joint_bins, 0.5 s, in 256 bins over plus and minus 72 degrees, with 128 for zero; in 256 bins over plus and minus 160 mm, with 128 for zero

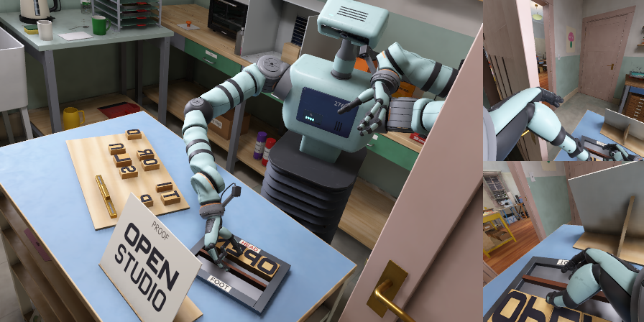R joints 74 38 -70 68 91 -30 75, 655 -19 46, -6 79 -61, 98 -7 -18, 28, tips 13 12 105, 12 67 105, 5 37 63. L joints 119 76 -64 130 -143 107 -77, 458 121 413, 52 -51 -69, -76 -64 -10, 81, tips 13 10 103, 18 -89 104, 3 -89 105. Torso joints 238. Base. Camera 1283 205 771, -78 -31 -55, -45 88 15

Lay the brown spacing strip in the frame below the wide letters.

136 117 131 105 162 90 118 99 128 128 128 128 128 128 128 128 128 128 128 128 128 128 128 128 255 128 128 128 128 128 128 128 128 128 128 128 128 128
